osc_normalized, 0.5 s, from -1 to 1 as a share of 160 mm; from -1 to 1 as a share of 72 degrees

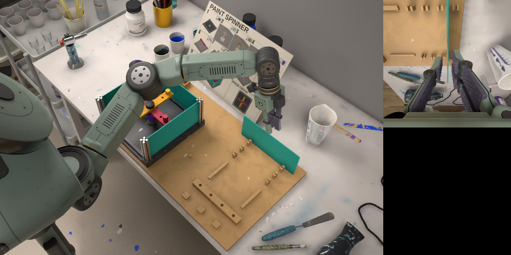R 833 -179 169, 1 -26 -97, 100 7 -1, 17. Camera 146 -634 1195, 37 48 -80, 78 -62 -1

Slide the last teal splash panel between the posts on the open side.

[0.009, -0.027, -0.072, 0.003, 0.001, -0.001, 0.72]
